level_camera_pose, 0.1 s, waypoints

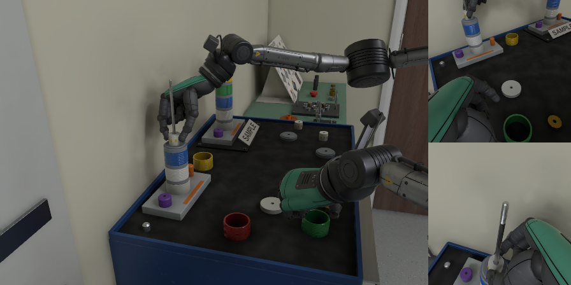R -93 310 732, -17 87 -47, -94 0 33, 11, tips 16 27 124, 16 60 125, 7 45 62, -10 42 56, -22 42 50. L 162 395 583, 26 86 44, 86 0 -51, 49, tips 15 -3 125, 15 -90 125, 6 -43 74, -10 -40 66, -22 -39 59. Base. Camera 461, -1 41 91, 100 3 0
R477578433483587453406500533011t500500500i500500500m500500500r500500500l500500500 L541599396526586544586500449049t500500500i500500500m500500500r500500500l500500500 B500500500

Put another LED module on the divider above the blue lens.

R477578433483587453406500533000t500514496i502487496r500499501l501499501 L542601397526586544586500449045t500496500i500504500m500500499
